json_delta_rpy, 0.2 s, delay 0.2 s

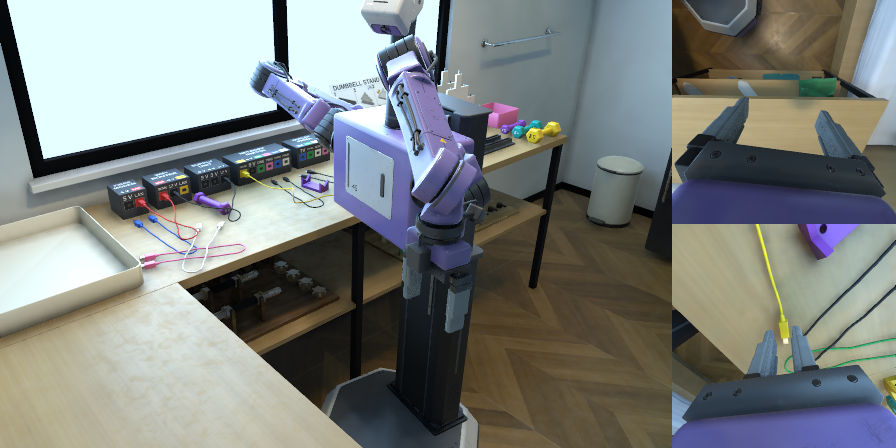R -151 -481 48, 0 0 -100, -15 -99 0, 24. L 329 486 278, 0 0 -100, 0 100 0, 94. Base. Camera 847 1066 801, -46 -77 -45, -86 51 0

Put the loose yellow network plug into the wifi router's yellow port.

{"right": {"position": {"x": 0.0, "y": -0.2, "z": -4.4}}}
